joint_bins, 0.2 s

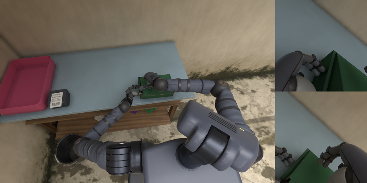R joints 77 14 -86 101 32 -78 76, 556 73 142, 18 6 -98, 95 23 19, 53, tips 15 12 124, 23 80 126, 7 81 125, -10 41 66, -21 39 59. L joints 20 46 -45 112 6 -37 133, 560 129 62, 43 -82 -38, -80 -54 25, 55, tips 18 -11 125, 24 -81 125, 7 -80 125, -10 -40 66, -21 -39 59. Torso joints 654. Base. Camera -15 152 972, 52 -1 -85, -5 -100 -2

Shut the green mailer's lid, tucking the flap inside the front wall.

128 124 130 113 140 133 118 140 128 128 128 128 128 128 128 128 128 128 128 128 128 128 128 128 128 128 128 128 128 128 133 127 127 127 128 128 128 128 128 128 128 128 128 128 128 128 128 128 128 128
